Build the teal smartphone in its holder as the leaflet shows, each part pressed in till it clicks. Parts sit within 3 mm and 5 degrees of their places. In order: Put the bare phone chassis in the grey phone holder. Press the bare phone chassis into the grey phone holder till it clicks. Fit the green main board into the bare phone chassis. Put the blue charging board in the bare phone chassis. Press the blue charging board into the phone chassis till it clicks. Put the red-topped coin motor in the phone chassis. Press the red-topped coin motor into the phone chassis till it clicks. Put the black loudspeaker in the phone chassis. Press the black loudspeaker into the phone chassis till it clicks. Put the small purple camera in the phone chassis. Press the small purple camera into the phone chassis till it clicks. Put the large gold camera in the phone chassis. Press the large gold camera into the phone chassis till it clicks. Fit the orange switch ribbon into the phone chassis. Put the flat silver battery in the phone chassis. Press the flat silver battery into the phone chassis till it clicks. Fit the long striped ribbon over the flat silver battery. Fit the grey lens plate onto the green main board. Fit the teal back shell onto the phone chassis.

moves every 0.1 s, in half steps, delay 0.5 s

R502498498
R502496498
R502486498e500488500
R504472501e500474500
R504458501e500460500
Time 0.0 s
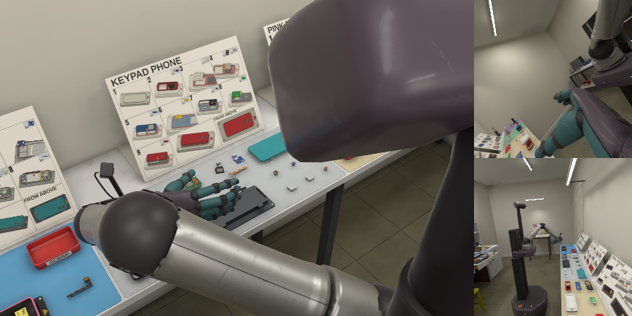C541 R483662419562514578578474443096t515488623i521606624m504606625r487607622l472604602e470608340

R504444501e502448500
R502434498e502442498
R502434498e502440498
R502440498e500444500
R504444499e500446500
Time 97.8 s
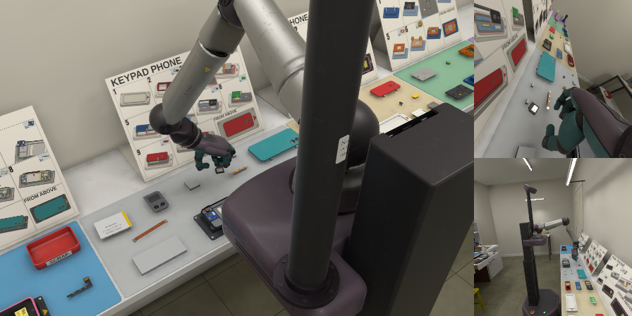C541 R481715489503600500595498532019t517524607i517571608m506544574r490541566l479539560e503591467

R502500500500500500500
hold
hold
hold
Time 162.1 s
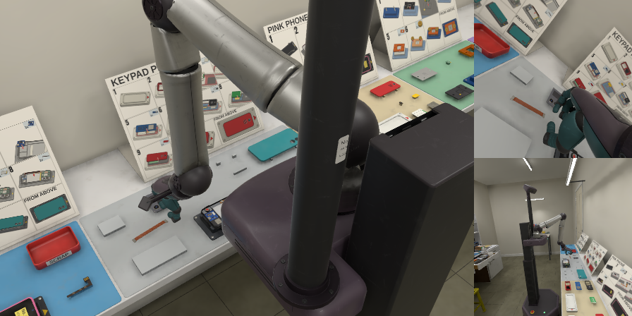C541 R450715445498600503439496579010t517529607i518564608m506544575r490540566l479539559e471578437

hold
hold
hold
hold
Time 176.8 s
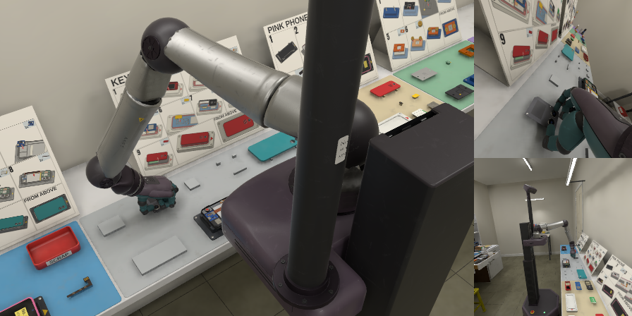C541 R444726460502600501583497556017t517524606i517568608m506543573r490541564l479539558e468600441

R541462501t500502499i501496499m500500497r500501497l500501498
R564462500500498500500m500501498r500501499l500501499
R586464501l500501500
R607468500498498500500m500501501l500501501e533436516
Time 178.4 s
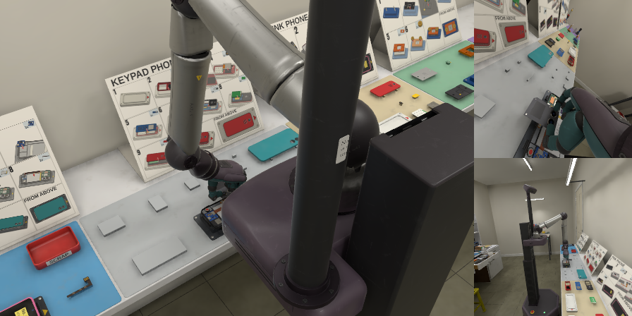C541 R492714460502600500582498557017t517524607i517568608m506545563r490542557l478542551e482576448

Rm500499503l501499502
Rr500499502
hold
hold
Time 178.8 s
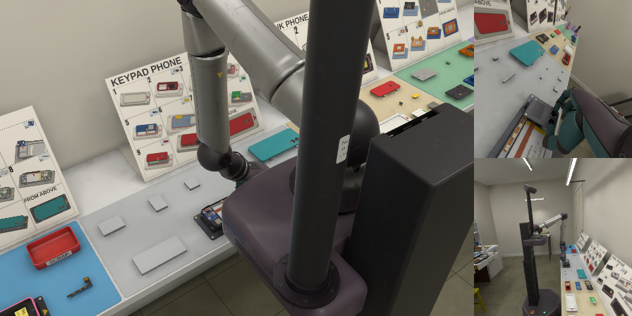C541 R507716460502600499582499557017t517524607i517568608m506545563r490543556l478542551e484577450

hold
hold
hold
R502506498500502500500
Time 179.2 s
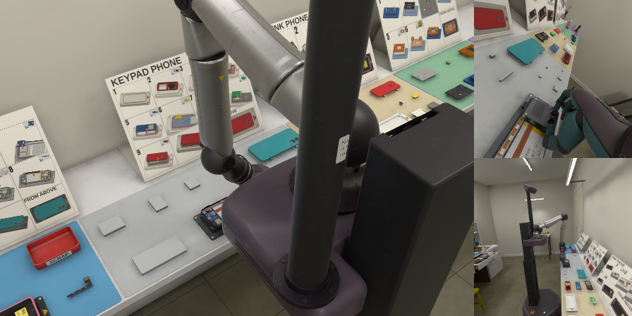C541 R508717460502600499582499557017t517524607i517568608m506544566r490542558l479541553e483579450

R500512498502502498500
R500514498
R500512498
R502510498
R504510499
R502508498
R502508500
R502508500
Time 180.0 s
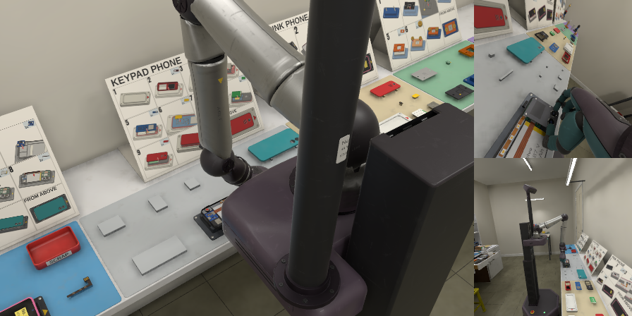C541 R508719460503600500582498557017t517524607i517568608m506544566r490542558l479541553e482581451

R502508500
Rm500500501r500500501l500500501
R502506500t500503499i501495499
Ri501494498m500500499r500501499l500500499
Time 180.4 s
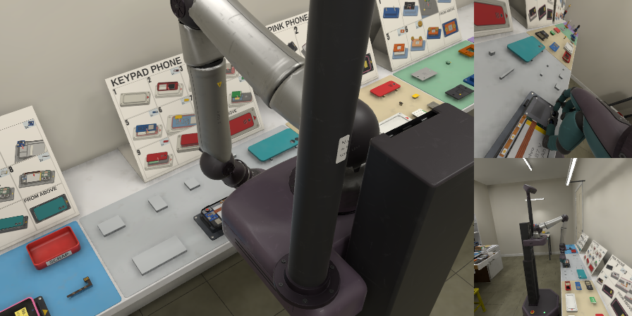C541 R508721460503600500582497557017t517524607i517568608m506544566r490542558l479541553e482583451

Rt500504499i501493498m500500498r500501498
Rt500505499m500500497l500501498
Ri501492498m500501498r500501498
R502502500t500503499i501496499m500500499r500500499
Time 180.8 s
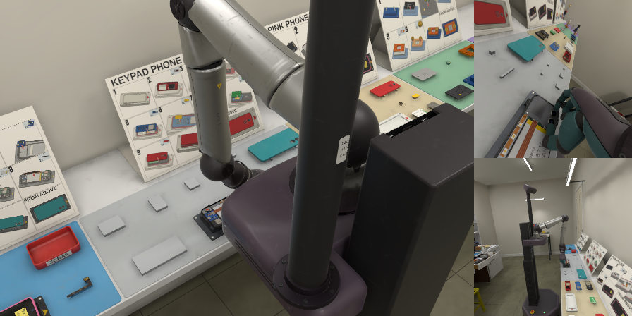C541 R508721460503600500582497557017t517524606i517568608m506544566r490542559l479541553e481584451

R502498500t501500500i501500500m500500502r500500501l500499501
R502496500t500498500i500501500l500499501
R502494500
R502488498t500499500
R502484498i500501500m500499504r500500502l501500502
R504478499500496500500i500501500m500499505r500500503l500500503
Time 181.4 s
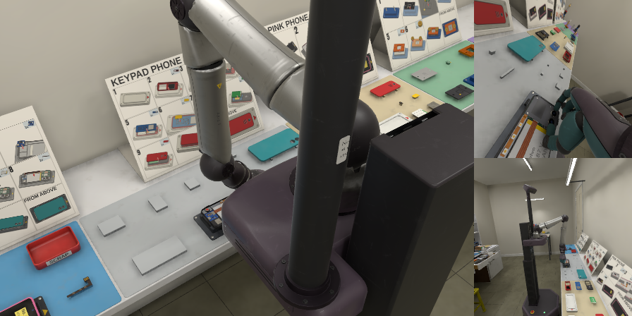C541 R508721460503600500582497557017t517524606i517569608m506545564r490543557l478542552e482583451

R508474500500490500500m500500506r500498505l501499505
R520470502500478500500m500500505r500498504
R533468509500462500500r500500502
R549468521500448500500r500500502l500500501
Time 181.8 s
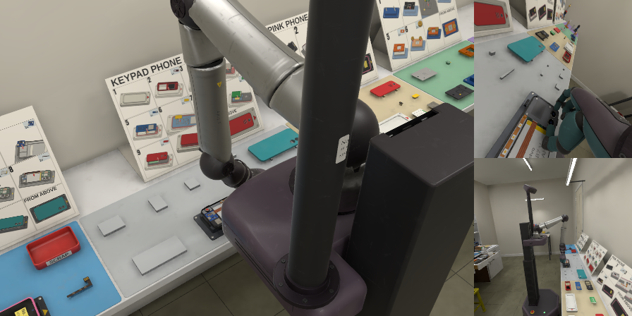C541 R508720460503600500582497557019t517523606i517569608m506544566r490543558l478541553e482583451

R560470534500436502500r500500502l500500501
R564474553500428502500e562488545
R560480569498424502500e591488562
R553486584498424502500r500499501l501499501e603490562
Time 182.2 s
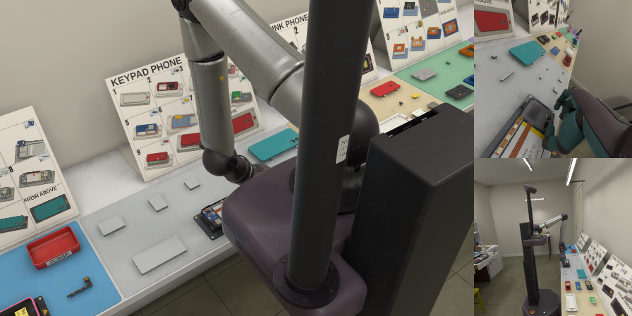C541 R509716460503600501578497562019t517523606i517570608m506544573r490541563l478540558e482579450

R544490596499426504500
R535494608499428504500
R526498619500428502500
R518500627500430502500
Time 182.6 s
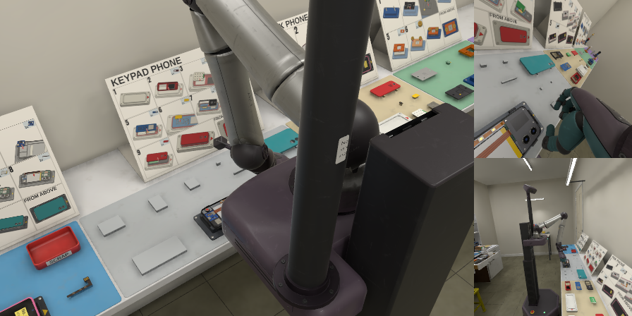C541 R518711466503600501552498585019t517523606i517570608m506543574r490541565l478540559e486576451

R511504634500432502500
R504506636500434502500
R496512636502436502500
R494516628502442500500
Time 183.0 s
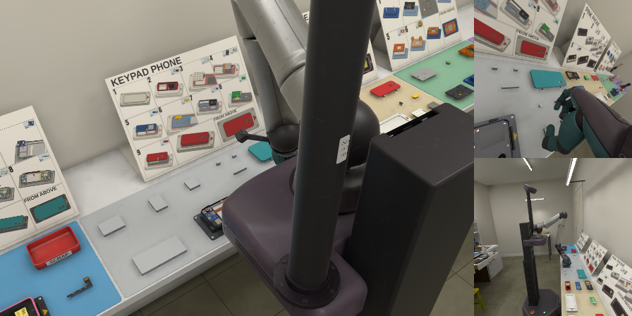C541 R525710482501600500514500599019t517523606i517570608m506543574r490540566l479539560e503574460

R491518611502448500500e603542523
R491518584502458500500
R494518554502468500500
R496516528502478500500
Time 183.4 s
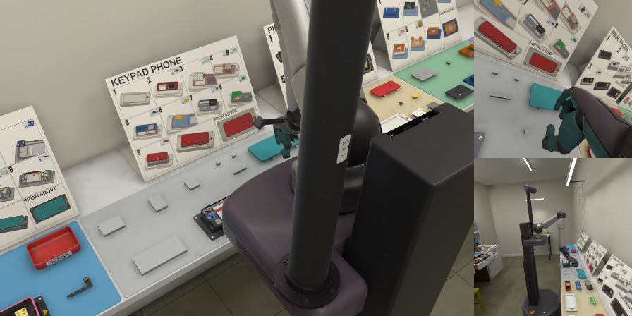C541 R526711500500600499480501598019t517523606i517570608m506543574r490540566l479539560e521573466

hold
R499504504
hold
R500498500500500500500
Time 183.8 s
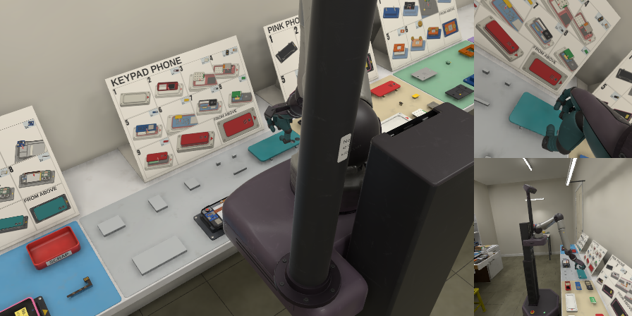C541 R525715520500600499450501586019t517523606i517570608m506543574r490540566l479539560e538579470

hold
hold
hold
hold
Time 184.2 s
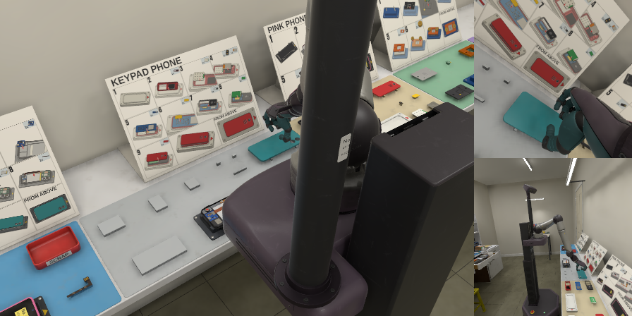C541 R525717523500600500444500583019t517523606i517570608m506543574r490540566l479539560e543582471

hold
R498498498
R499498496
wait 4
Rt500498504i499504506m500500505r500500501
Rt501489514i499515515m499503521r500498512l500499504
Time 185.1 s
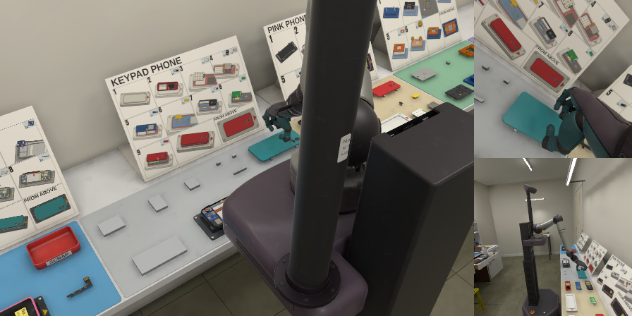C541 R525716523500600500444500583019t517523606i517570608m506543574r490540566l479539560e543582471

Rt502476517i501527516m498525542r498513541l500501526
Rt498469512i503529509m498549544r496539553l497524546
Rt498476504i505519502m499558529r497565540l493560539
Rt497488500m500534511r499549517l493559519
Rt499496499m500519500r501525501l497537499
Ri501501500m500507499r501512498l500513495
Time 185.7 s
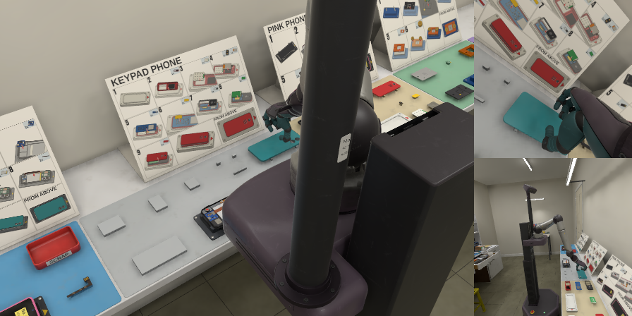C541 R525716522500600500444500583024t517520611i516576615m506543581r490539569l479538561e543582471

Rt500502501i500499500m500503499r500505498l500505497
R499504496t500508502i500496501m500497500
R499512496500498500500t500503501i500497501m500497500r500499500
R498522491500496500500
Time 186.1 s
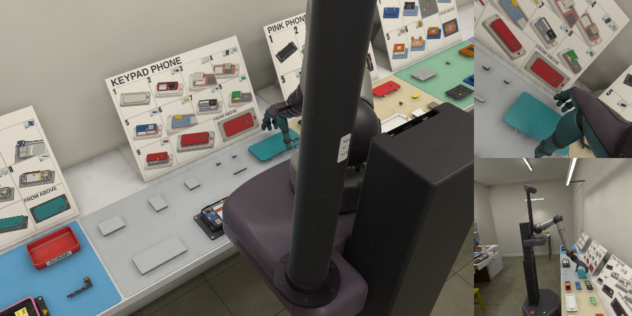C541 R525716522500600500444500583096t516489623i520605624m504599626r487595624l473588609e543582471

R498530491
R498530491
R499524494
R499514496
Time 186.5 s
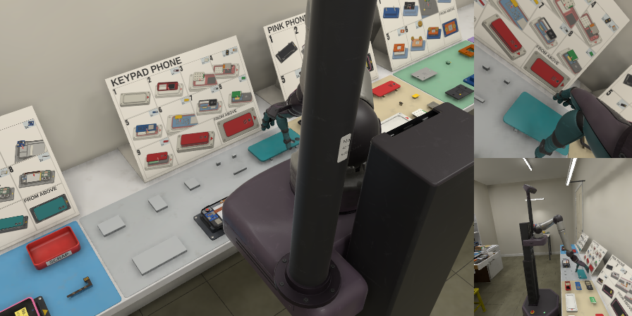C541 R525716522500600500444500583096t515490624i521603625m504604625r487604621l473599605e543582471

R500508498
hold
hold
R500498498
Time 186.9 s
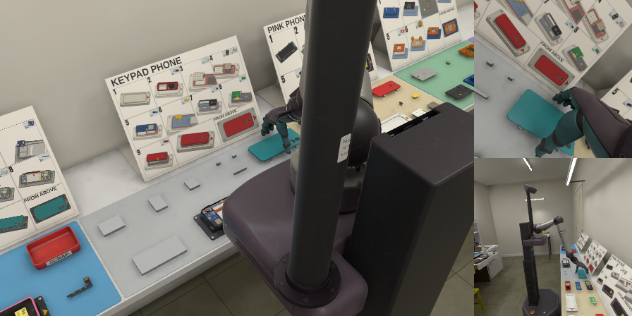C541 R524721521500600500442500582095t515492624i521602626m504602625r487603622l473598605e543586472

Rt500505500i500496500m500495500r500496500l499494503
hold
Ri500496500m500495500r500496500
Rt500504500i500497500m500495500r500496500l500495502
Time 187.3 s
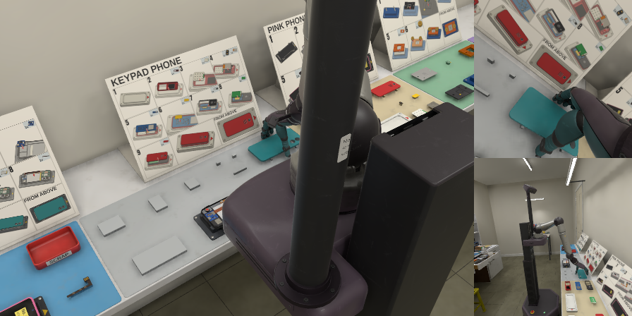C541 R524723521500600500442500582095t515492624i521602626m504602625r487603622l473598605e542588472

Rt500505500i500496500m500495500r500496500l500495501
Rt500505500m500495500r500496500l500495501
Rt500505500i500497500m500495500r500496500l500496500
Rt500505500i500497500m500495500r500495500l500496500
Rt499500500i500497500m500501500r500495500l500496500
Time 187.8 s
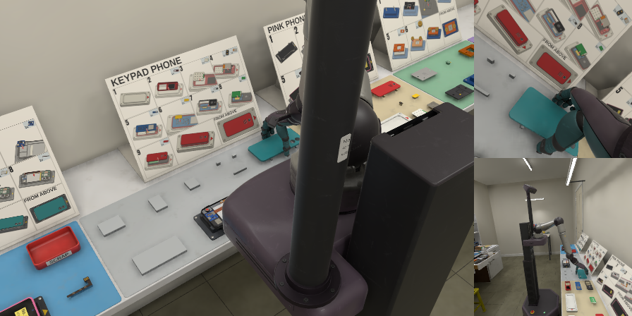C541 R524723521500600500442500582086t515497624i521597626m504597625r488599622l472593608e543588472

Ri500497500m500501500r500495500l500496500
Rt500506501i500499500m500499500r500496500l500506500
Rt501516500i500496500m500496499r500499500
Rt501525499i500492500m500493499r500498500
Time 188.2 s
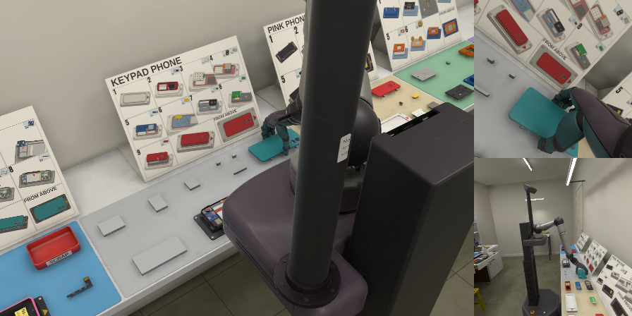C541 R524723521500600500442500582076t515502624i521593626m504592625r488594622l472586609e543588472

Rt501524499i500490501
Ri500488501m500492500l500499500
R500496498
R500488498t500522498
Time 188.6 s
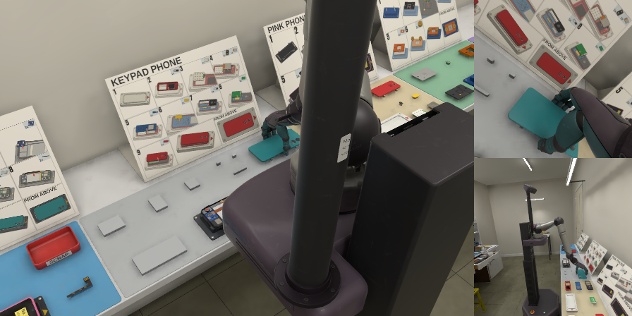C541 R524723521500600500442500582075t515501624i521591626m504592625r488590622l472583610e543588472

R497480493i500488500
R492470482
R485466466
R475466447
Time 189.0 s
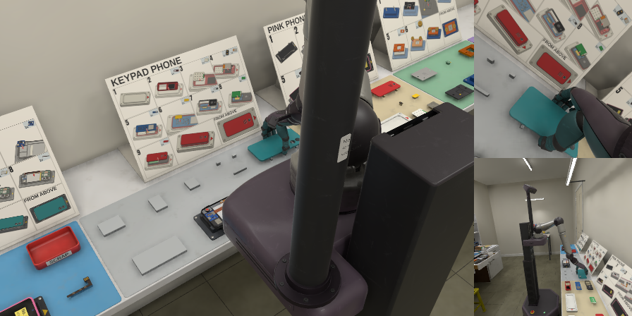C541 R524723521500600500442500582072t516505625i521592626m504591625r487591622l472589609e543588472

R467468427
R457472408
R451474392
R445476379
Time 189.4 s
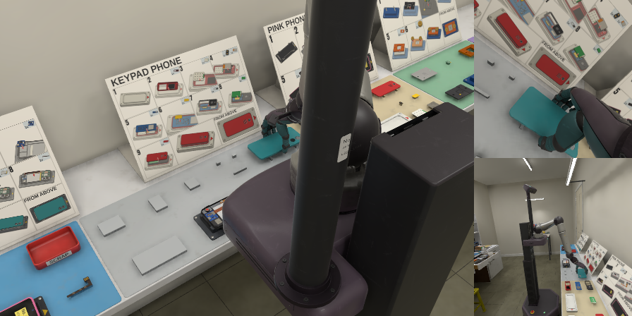C541 R524721521500600500442500582072t516505624i521591626m504591625r487591622l472588609e542585472

R441480370
R439484363t499523498
R437486361
R437490361
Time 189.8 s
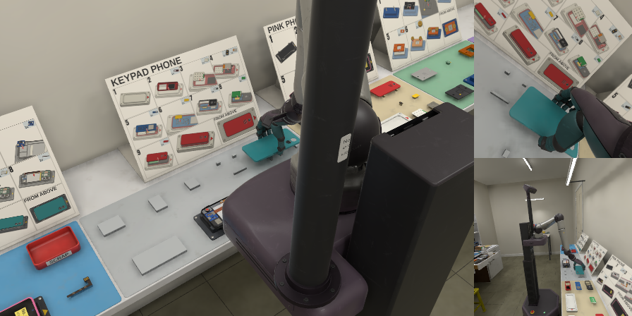C541 R519715511500600500442500582072t516505624i521591626m504591625r487591622l472588609e536578470

R440496365
R445502373
R451508389
R460514407
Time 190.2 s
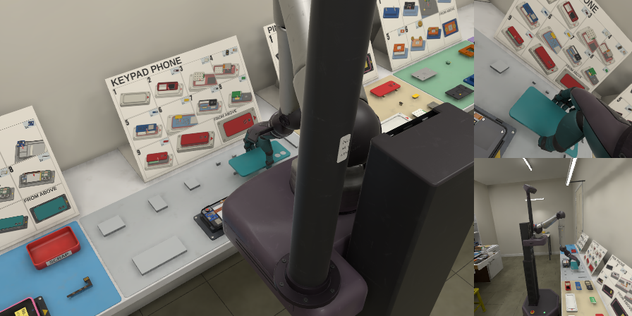C541 R509712491500600500442500582072t516505624i521591626m504591625r487591622l472588609e523573466

R470518432
R483522457
R493518478
hold
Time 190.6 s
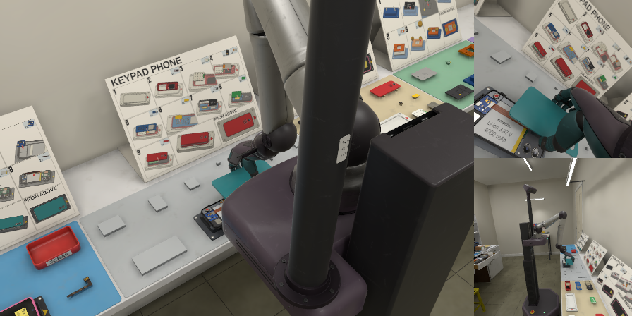C541 R499711470500600500442500582072t516505624i521591626m504591625r487591622l472588609e508574463

hold
hold
hold
hold
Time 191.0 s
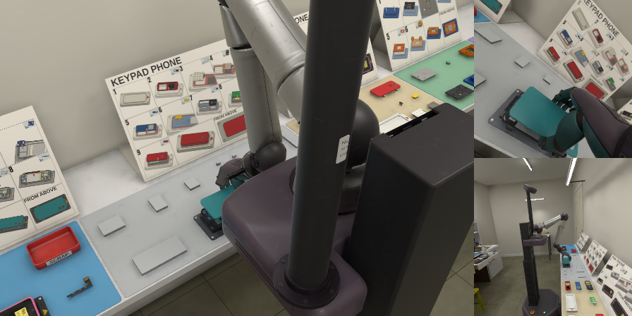C541 R493713458500600500442500582072t516505624i521591626m504591625r487591622l472588609e498579461

hold
R502500500
hold
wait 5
R504506499500498500500t500534496i500482500m500489499r501495500
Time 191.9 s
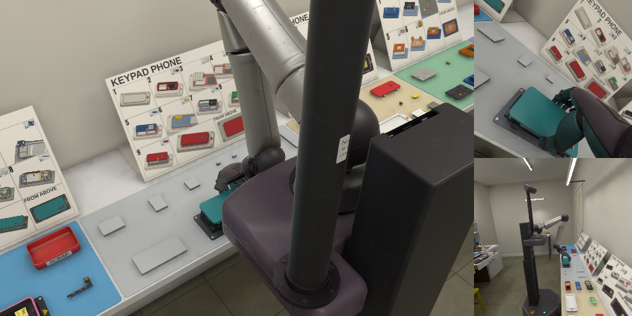C541 R493715456500600500442500582072t516505624i521591626m504591625r487591622l472588609e498581461

R505514497500496500500t501541493i499478499m500487499r501494500
R507516497t501542492i499477499m500485499l500499500
R504514499
R502510498
R502510498
R500508498
R500510500
R502512500
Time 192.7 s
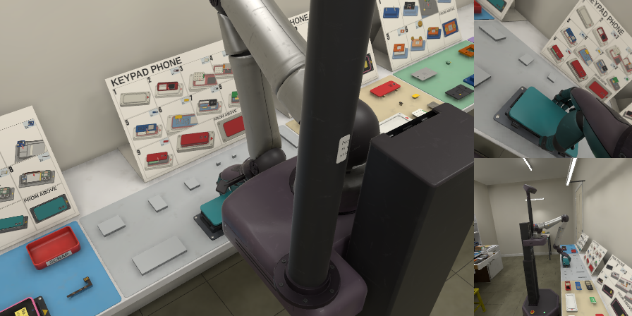C541 R493717456500600500441500581071t515505624i520591626m504591625r488591622l472588609e498583462

R502514500
hold
R502512500500500500500
hold
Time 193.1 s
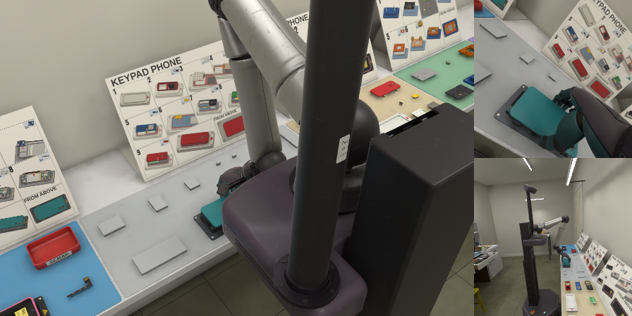C541 R493719456500600500441500581071t515506625i520591625m504591626r488591622l472587609e497585462

hold
hold
R502502498t500522498i500488500m501493499r500497500
R502496498t500501500i500499500m500499500r500500501
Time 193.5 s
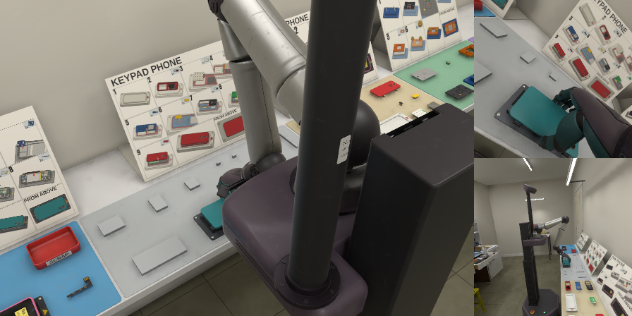C541 R493720456500600500441500580070t515505624i520591625m504591626r488591621l472587609e497586463

R502496498t500498500i500502500m500502500r500502500l500502500
Rt500496500i500504500m500504500r500504500
R504496499t500489500i500510500m500511500r500510500l500509497
R502492498t500488499i500512499m500512500l500511495
R502486500t500493500i501506500m500506500
R500480498i501499500l500506497
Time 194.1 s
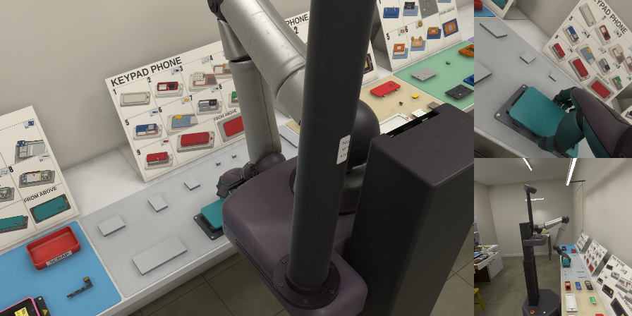C541 R493719456500600500441500580073t516503624i520591625m504591625r488591622l472587609e497586463

R500466498
R502448498502500500500t500499500i500502500m500502500r500504500l499506497
R499418504503500503500
R496394509507502506500t500497499i500505499m500504500r500505500l500505497
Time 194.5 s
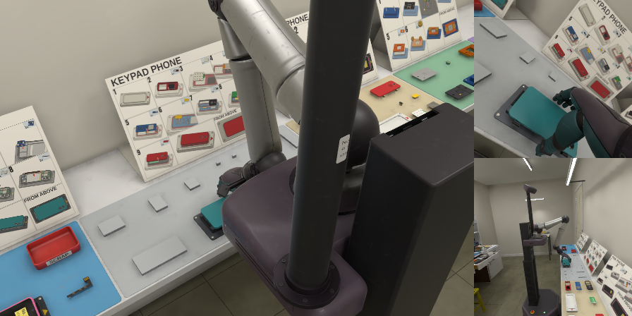C541 R493719456500600500441500580096t515492624i520604625m504602626r488600622l472596606e497586463

R491384514510502509500
R488388516512504509500l500502499
R491412514512504509500
R491438512510502509500
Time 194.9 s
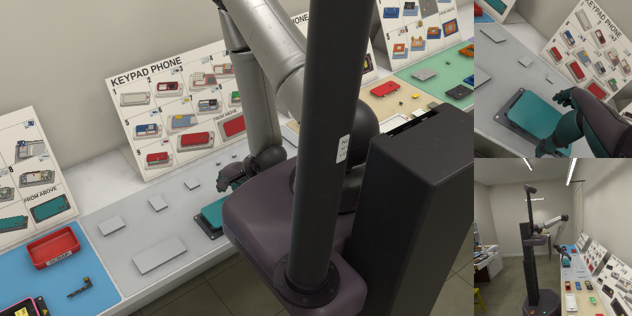C541 R493713456500600500441500580096t515491624i521602625m504603626r488603622l472601604e498581461

R496466507
hold
hold
hold
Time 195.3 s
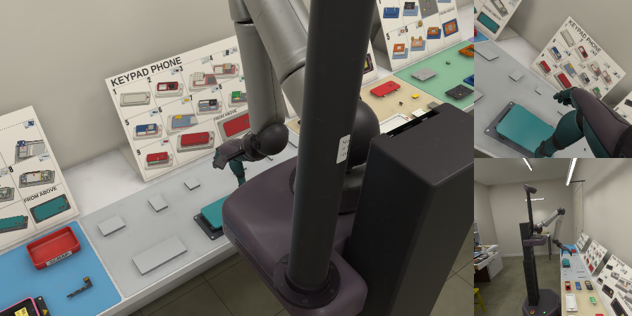C541 R491695459496600506442493581096t515488623i521606624m504606626r488607622l472603603e502563454

hold
hold
hold
hold
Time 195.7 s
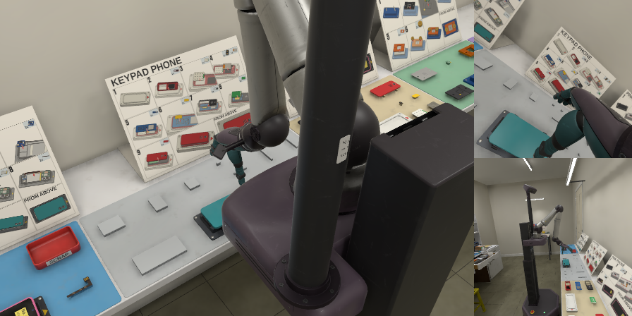C541 R490689460493599510443488581096t515488623i521606624m504606626r488607622l472605602e505556449

hold
hold
hold
hold
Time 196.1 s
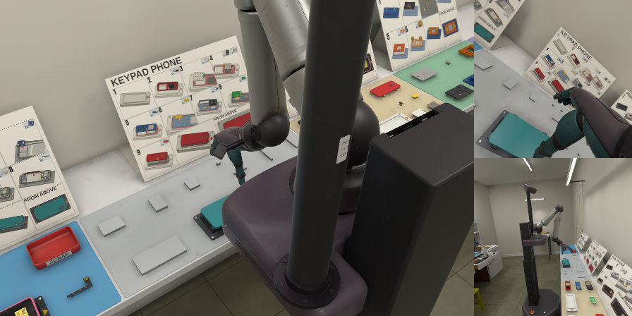C541 R490689460493599510443488581096t515488623i521606624m504606626r488607622l472605602e505556449

hold
hold
hold
